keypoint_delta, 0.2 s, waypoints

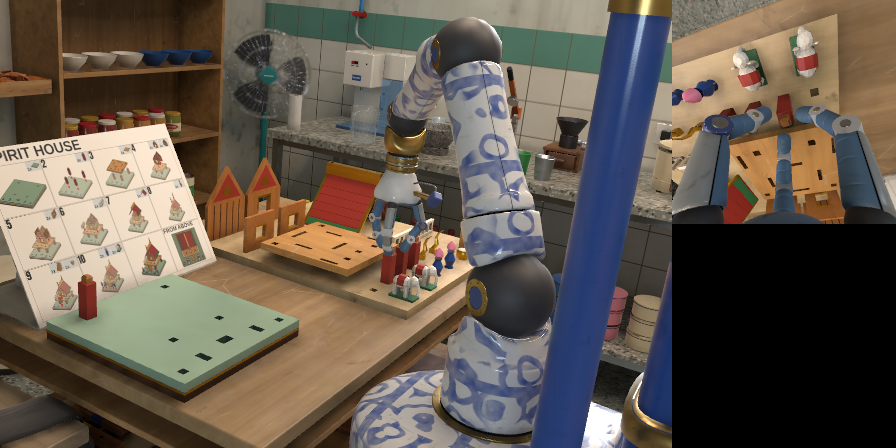R 144 459 1331, -1 100 0, -98 -1 -20, 33, tips 0 -25 147, 21 12 146, -21 12 146. Base. Camera 555, 2 30 95, 100 -8 0

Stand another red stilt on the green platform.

R500511500496500499504500501t500500500i499500500m500500500 B500500500
